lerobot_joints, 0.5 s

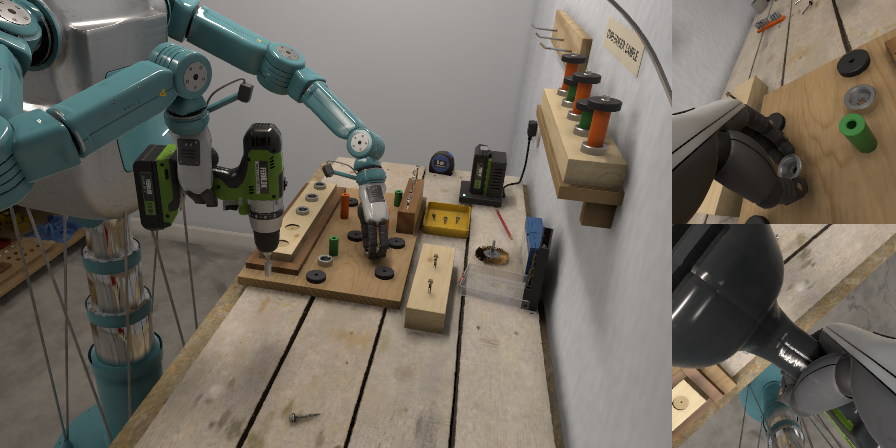R joints 54 57 -50 128 84 -99 148, 346 -182 257, -8 73 -68, 7 -67 -74, 0, tips 15 58 109, 21 44 88, 5 37 78. L joints 68 15 -97 43 113 -34 -49, 573 88 40, 0 0 -100, -50 86 0, 29, tips 15 -26 124, 21 -69 125, 4 -70 125. Torso joints 447. Base. Camera 748 -1034 648, -20 88 -44, 97 24 3
{"right_j1.pos": 54.4, "right_j2.pos": 56.8, "right_j3.pos": -50.0, "right_j4.pos": 128.4, "right_j5.pos": 84.2, "right_j6.pos": -98.6, "right_j7.pos": 147.7, "right_grip.pos": 0, "right_thumb_x.pos": 14.6, "right_thumb_y.pos": 58.5, "right_thumb_z.pos": 108.8, "right_index_x.pos": 20.9, "right_index_y.pos": 44.3, "right_index_z.pos": 87.9, "right_middle_x.pos": 4.9, "right_middle_y.pos": 37.1, "right_middle_z.pos": 78.4, "left_j1.pos": 68.2, "left_j2.pos": 15.0, "left_j3.pos": -97.4, "left_j4.pos": 43.2, "left_j5.pos": 113.5, "left_j6.pos": -34.2, "left_j7.pos": -49.3, "left_grip.pos": 30, "left_thumb_x.pos": 15.4, "left_thumb_y.pos": -25.7, "left_thumb_z.pos": 124.2, "left_index_x.pos": 21.3, "left_index_y.pos": -69.4, "left_index_z.pos": 125.2, "left_middle_x.pos": 3.8, "left_middle_y.pos": -70.0, "left_middle_z.pos": 125.3, "t1.pos": 447.0, "forward.pos": 0.0, "left.pos": 0.0, "turn_left.pos": 0.0}

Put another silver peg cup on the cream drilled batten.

{"right_j1.pos": 55.1, "right_j2.pos": 56.8, "right_j3.pos": -50.0, "right_j4.pos": 129.5, "right_j5.pos": 83.5, "right_j6.pos": -99.5, "right_j7.pos": 148.6, "right_grip.pos": 0, "right_thumb_x.pos": 20.3, "right_thumb_y.pos": 89.9, "right_thumb_z.pos": 80.5, "right_index_x.pos": 19.1, "right_index_y.pos": 32.6, "right_index_z.pos": 74.8, "right_middle_x.pos": 5.7, "right_middle_y.pos": 34.9, "right_middle_z.pos": 68.7, "left_j1.pos": 68.8, "left_j2.pos": 15.9, "left_j3.pos": -98.1, "left_j4.pos": 45.2, "left_j5.pos": 112.8, "left_j6.pos": -33.7, "left_j7.pos": -47.7, "left_grip.pos": 10, "left_thumb_x.pos": 16.4, "left_thumb_y.pos": -42.5, "left_thumb_z.pos": 120.1, "left_index_x.pos": 20.4, "left_index_y.pos": -57.8, "left_index_z.pos": 123.0, "left_middle_x.pos": 3.8, "left_middle_y.pos": -62.9, "left_middle_z.pos": 124.1, "t1.pos": 447.4, "forward.pos": 0.0, "left.pos": 0.1, "turn_left.pos": 0.0}
